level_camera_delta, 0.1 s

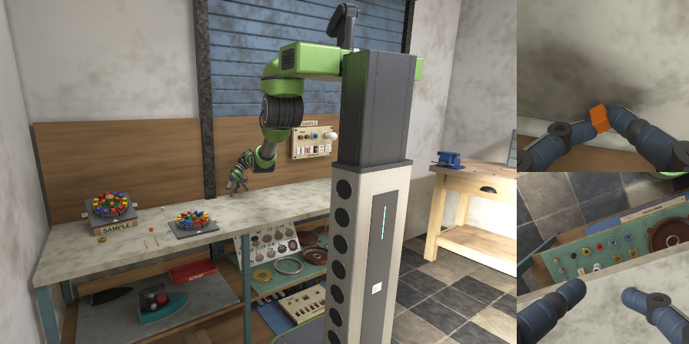R 595 421 1449, -1 100 0, -96 -1 -26, 66, tips 0 -21 146, 12 104 128, -12 21 147. L -154 497 1539, -23 97 9, -71 -11 -70, 53, tips 0 12 146, 12 -106 126, -12 -10 143. Base. Camera 519, 0 23 97, 100 1 0

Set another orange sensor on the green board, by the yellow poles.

R500500500500500500499t500500500i500500500m500500500 L498457495516489504486t500493497i500500500m500508497 B500500500
